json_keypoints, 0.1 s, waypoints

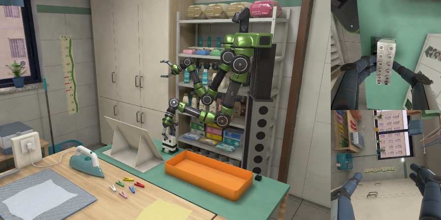R 606 -356 515, 97 -25 0, 0 0 100, 106, tips 0 -63 146, 12 61 147, -12 61 147. L 524 171 115, -3 -4 -100, 61 79 -6, 25, tips 0 19 143, 12 -23 146, -12 -23 146. Base. Camera 433 1910 840, 6 -96 -29, -100 -6 0
{"right": {"points": [489.8, -326.2, 514.5, 606.5, -355.6, 451.9, 605.8, -355.6, 578.3], "thumb": [0.0, -62.6, 145.8], "index": [11.5, 60.9, 146.5], "middle": [-11.5, 61.0, 146.6]}, "left": {"points": [528.4, 175.9, 234.7, 537.9, 188.2, 113.6, 510.8, 153.0, 116.1], "thumb": [0.0, 18.6, 143.1], "index": [11.5, -23.0, 146.0], "middle": [-11.5, -23.1, 146.1]}, "base": [0.0, 0.0, 0.000]}

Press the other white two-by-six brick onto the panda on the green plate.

{"right": {"points": [491.6, -325.7, 514.9, 607.9, -354.8, 451.6, 607.9, -355.4, 577.9], "thumb": [0.0, -62.5, 145.9], "index": [11.5, 60.8, 146.5], "middle": [-11.5, 60.8, 146.6]}, "left": {"points": [528.3, 177.5, 220.4, 531.0, 182.5, 99.6, 512.7, 158.7, 102.0], "thumb": [0.0, -10.2, 129.1], "index": [11.5, 4.1, 136.2], "middle": [-11.5, 4.0, 136.2]}, "base": [-0.3, 0.5, -0.001]}
